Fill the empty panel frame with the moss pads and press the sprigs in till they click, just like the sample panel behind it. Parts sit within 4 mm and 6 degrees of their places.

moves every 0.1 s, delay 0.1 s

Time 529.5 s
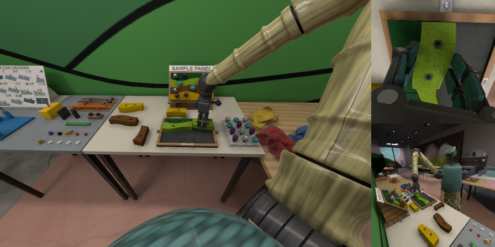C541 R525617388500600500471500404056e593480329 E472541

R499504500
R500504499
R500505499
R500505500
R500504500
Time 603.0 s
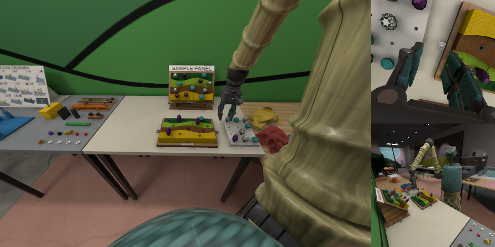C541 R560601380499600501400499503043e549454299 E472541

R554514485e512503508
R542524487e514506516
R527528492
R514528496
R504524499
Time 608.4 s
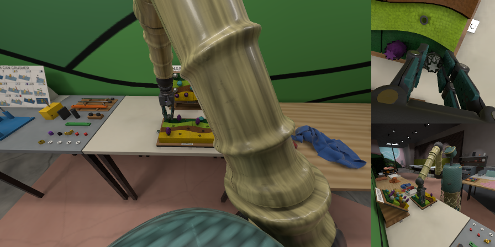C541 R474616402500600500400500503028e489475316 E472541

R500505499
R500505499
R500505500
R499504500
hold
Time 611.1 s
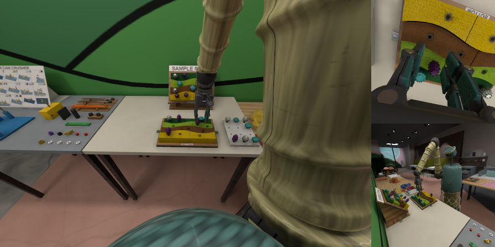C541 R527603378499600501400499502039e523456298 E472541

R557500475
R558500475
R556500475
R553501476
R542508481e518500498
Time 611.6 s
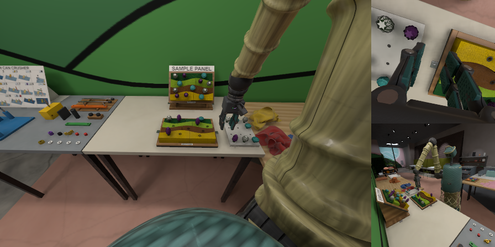C541 R557603364499600501400499502039e543452291 E472541

R529517487e511503510
R515523494
R506525498
R502523500
R500519500
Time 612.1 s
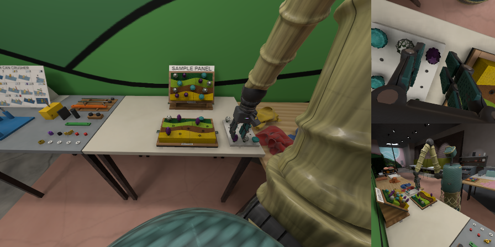C541 R566615361500600500400500502039e548454300 E472541

R499514500
R499510500
R500505500
R500502499
R500500499
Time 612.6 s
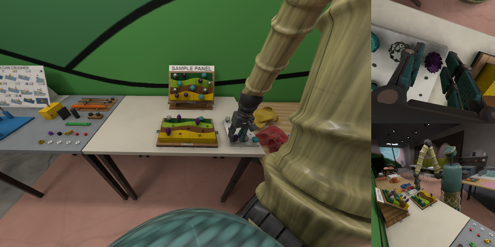C541 R566620361500600500400500502039e549456305 E472541

hold
hold
hold
R500499500500501500474
hold
R499500500500500500500
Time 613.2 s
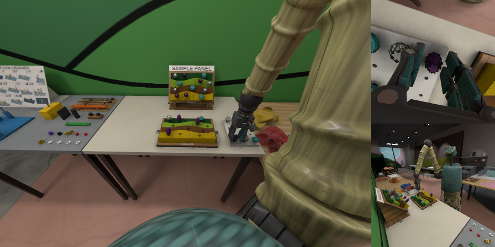C541 R566620361500600500400500503027e549456305 E472541

hold
hold
hold
R500496499
R499488499
R492475500
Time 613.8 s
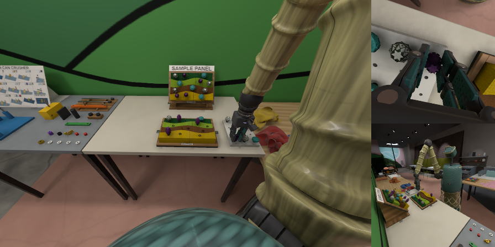C541 R565618361500600500400500503024e549455302 E472541

R480462501
R464460502
R448471504
R439485505
R435495505
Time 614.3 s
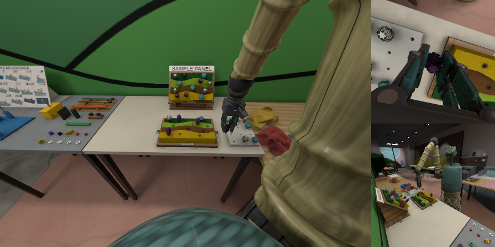C541 R544601363501600500400501503024e530451286 E472541

R434499504
R434500504
R434501505
R434501505e466508497
R440503504e469509498
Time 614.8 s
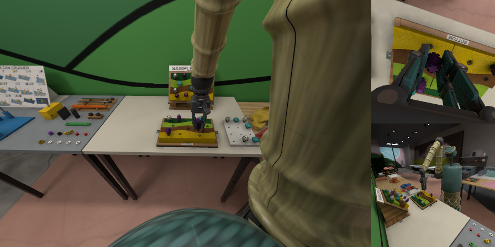C541 R509601365501600500400501503024e509455283 E472541

R450507503e475508503
R465509502
R482506502
R493504500
hold
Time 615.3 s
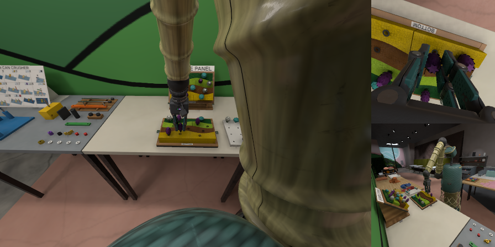C541 R492604366500600500400500503024e500458284 E472541

hold
hold
R500501500
R500503499
R500505499
R500505500
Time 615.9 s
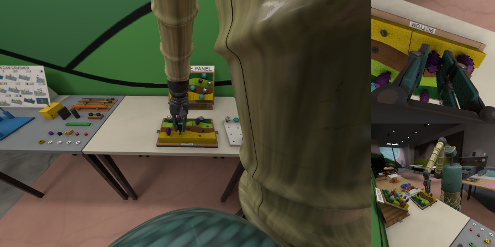C541 R492605366500600500400500503024e501459286 E472541

R500505500
R500505500
R500506499
R500506499
R500505500
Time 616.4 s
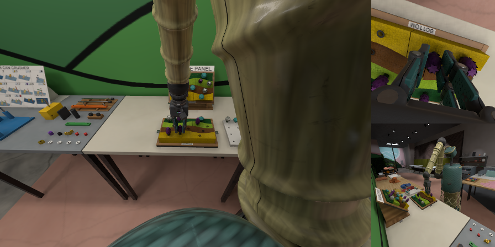C541 R492608366500600500400500503024e500459288 E472541

R500505500
R500504500
hold
hold
R500501500
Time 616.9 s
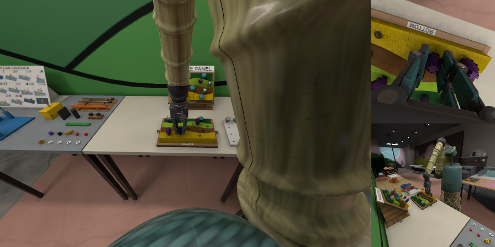C541 R492610366500600500400500503024e500460289 E472541

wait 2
R500500500500500500515
R500500500500500500510
R500499500
R500497499
R500491499
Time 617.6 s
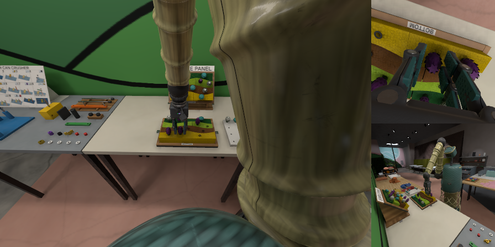C541 R492609366500600500400500503034e500459288 E472541

R500486500
R500478500
R501474501
R507482503500498500500
R516493507500495500500
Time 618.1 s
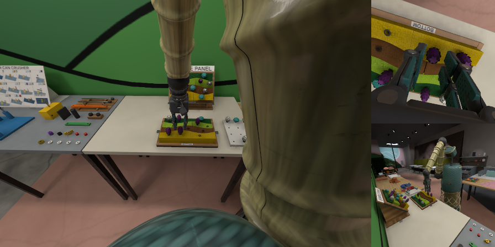C541 R493599366500600501400500502034e503457281 E472541

R531499513500490500500
R545500519500485500500
R554500522500480500500e548495527
R557500523500475500500e554496527
R558500524500471500500e560498525
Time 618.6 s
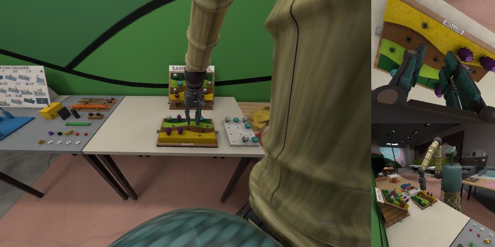C541 R515599375499600500403499475034e526454293 E472541

R559500524501468499500
R559500524501467499500
R558500524500468499500
R558503524500468499500
R558508524501469499500
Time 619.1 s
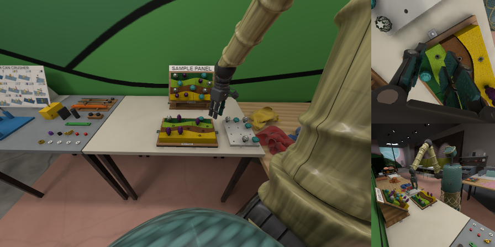C541 R547599388499600500434499425034e563457304 E472541

R559518524501473499500
R557528523501477499500e541522527
R548531520501482499500e524520527
R537527516501487499500e519518522
R522516509501493499500e513512514
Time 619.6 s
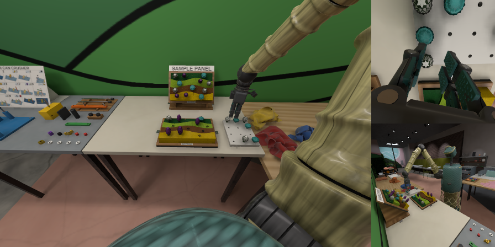C541 R576612399499600500472499404034e585468316 E472541

R511506504501497499500e505505506
Re499501502
R499500500
hold
R500500499500500500500
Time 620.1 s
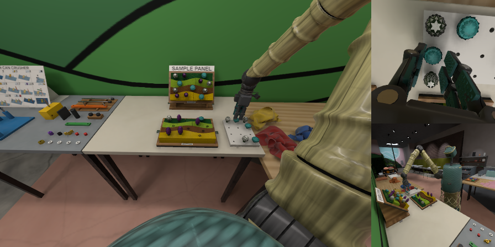C541 R581615402500600500476500403034e587470318 E472541

R500500499500500500509
R499503500
R499507500
R500510500
R500511500
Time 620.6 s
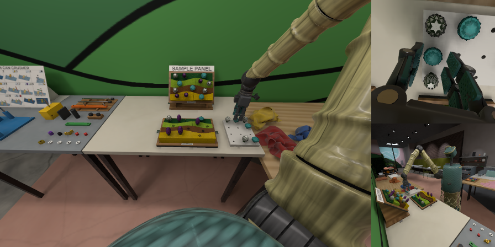C541 R581617401500600500476500403043e587471320 E472541

R499509500
R499507500
R500505499
R500503499
hold
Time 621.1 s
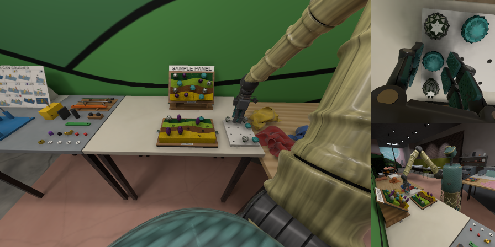C541 R581621401500600500476500403043e587473323 E472541

R499500500
hold
hold
R500500500500500500479
hold
hold
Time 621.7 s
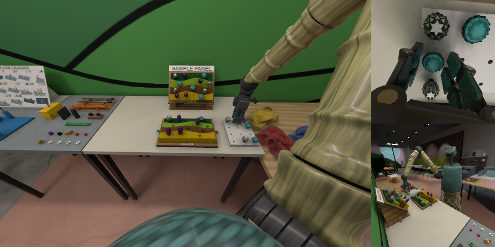C541 R581622402500600500476500403035e587473323 E472541

hold
R499498499
R499490499
R497480499
R488464496e485482478
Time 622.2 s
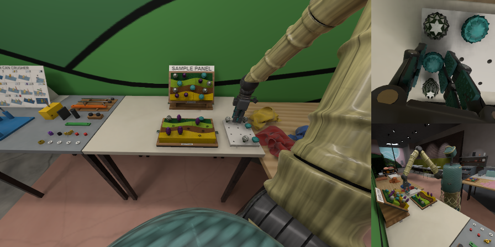C541 R580619401500600500476500403033e587471320 E472541

R476451493e468474471
R458453487e462474470
R444464483
R439481481
R438494481
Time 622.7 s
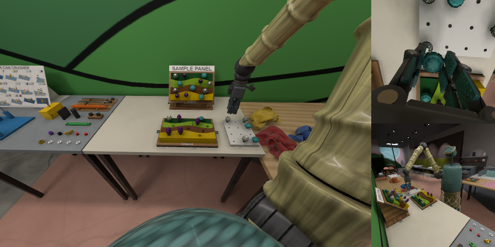C541 R561598396501600501476501403033e568459306 E472541

R436500481
R435500480
R435500480
R437502480
R440506482
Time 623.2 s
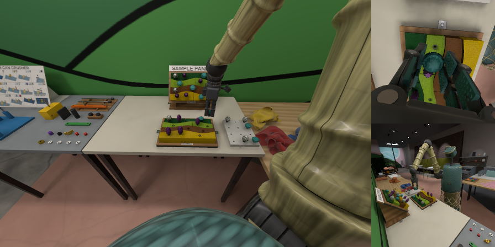C541 R526597386501600501476501403033e547455302 E472541

R445512483499500501500e465502503
R460521488
R476526493
R490522497
R498513499
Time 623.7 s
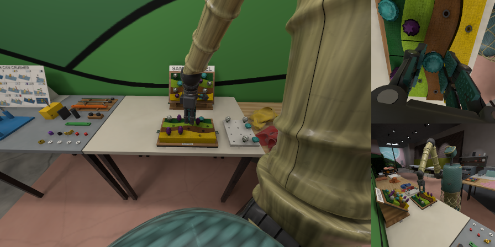C541 R504607379500600500476500403033e533458307 E472541

hold
hold
hold
hold
R499501500
R499503500
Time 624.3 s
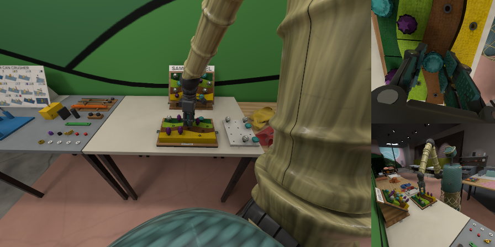C541 R504609379500600500476500403033e533458308 E472541

R499505500
R500506499500499500500
R500505499
R500505500
R500505500
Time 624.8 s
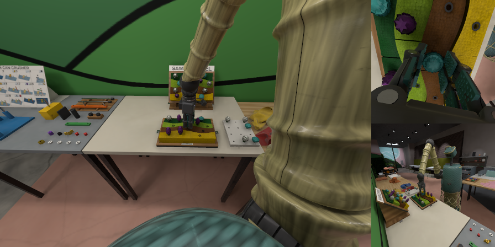C541 R504612379500600500477500403033e532459311 E472541

R500505500
R500505499
R500505499
R499504500
hold
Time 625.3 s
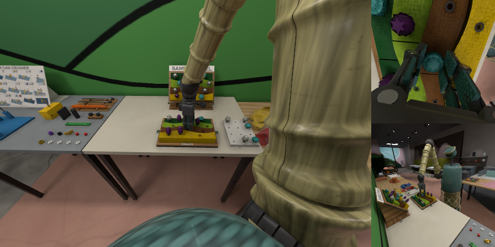C541 R504614379500600500477500403033e532460313 E472541

hold
R500500500
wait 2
R500499500501500500514
R500498500501500500510
hold
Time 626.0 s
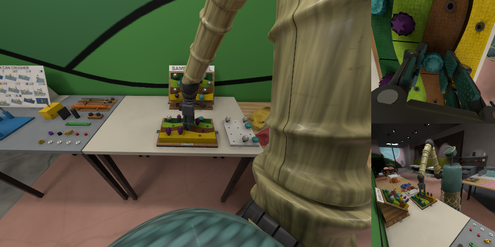C541 R504614379499600500477500403047e532460312 E472541

R500497499
R501491499
R504484499
R516475496
R530470492
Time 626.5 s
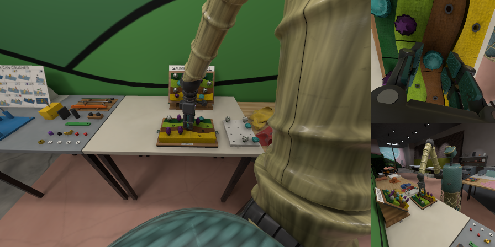C541 R505609379499600501477500403043e537457306 E472541

R546477488
R557489486e531492477
R562498485499500499500e503493477
R563500485e476494478
R562499484e471496483
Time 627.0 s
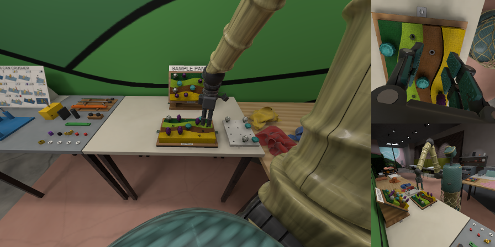C541 R533601372499600500477500403043e544452292 E472541

R563499484e480498490
R565502485e492499497
R563505486e500501504
R556513487e500504516
R546522488e497508528
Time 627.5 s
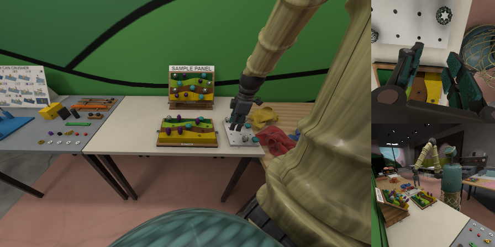C541 R568602364499600501477500403043e544452292 E472541

R530528493e502510531
R516529497e509510529
R506526498e509509525
R501521499e507508520
R500515500e505506515
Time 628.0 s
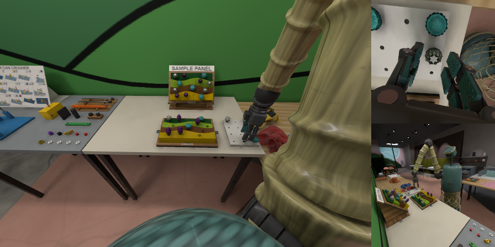C541 R579617360500600500477500403043e549457306 E472541

R500511499e504504511
R500506499e502502506
R499502500e501501502
R499500500
hold
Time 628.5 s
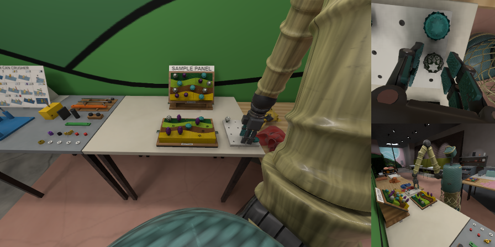C541 R579621361500600500477500403043e550458309 E472541

hold
R500500500500501500475
hold
hold
hold
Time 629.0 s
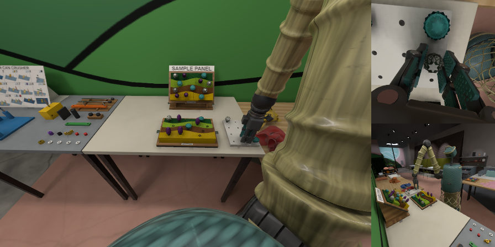C541 R579621361500600500476500403029e550458309 E472541

R499495500
R498489500
R493479503
R484470509e474491477
R471471515e466494482
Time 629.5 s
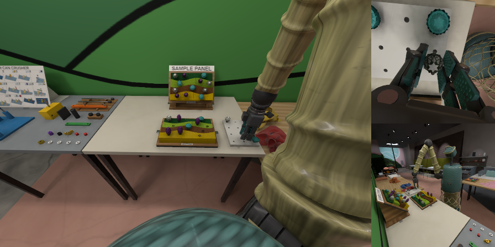C541 R576612362500600500476500403029e543455302 E472541

R459482522e465499493
R451493527e467504504
R448498529e468507509
R448500529e470508510
R447500528e471510510
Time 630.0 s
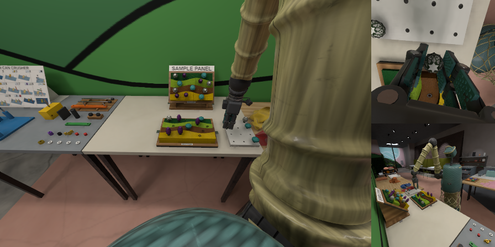C541 R551607377501600500476500403029e523458303 E472541

R452503526e475510511
R462507521e482510513
R474509514e490508512
R487507508e497504508
R495503503e501502504
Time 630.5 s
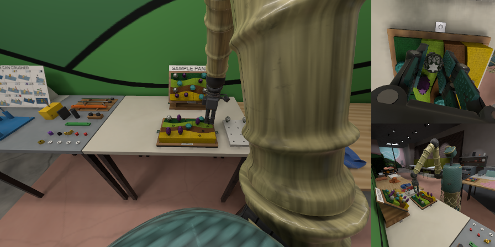C541 R533610386501600500476500403029e513462309 E472541

Re502500501
hold
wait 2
R500501500
R500502500
R500504500
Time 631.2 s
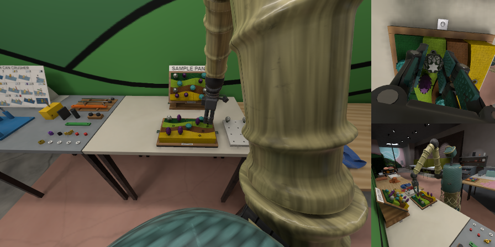C541 R532611387500600500476500403029e513462310 E472541

R500505499
R500505499
R500505500
R500505500
R500506500e499502504
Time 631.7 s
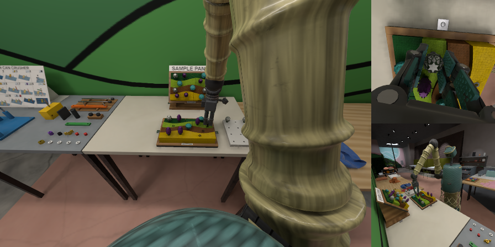C541 R532614387500600500476500403029e514463312 E472541

R500505500e499502504
R500505500e501501504
R500504499e501501503
Re500500501
R500501500
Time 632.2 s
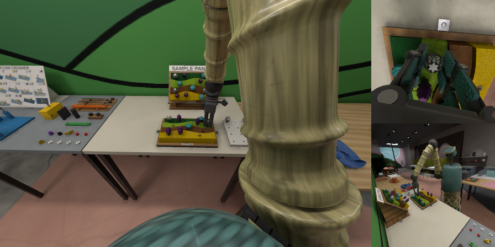C541 R532616387500600500476500403029e514464314 E472541

R500500500
R500499500
R500499500501500500500
hold
hold
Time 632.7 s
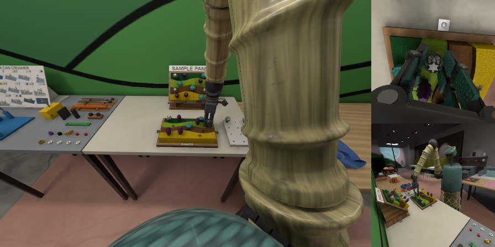C541 R533616387500600501476501403029e515464313 E472541

R500499500500500500514
R500498499
R500498499
R500497500
R499492500
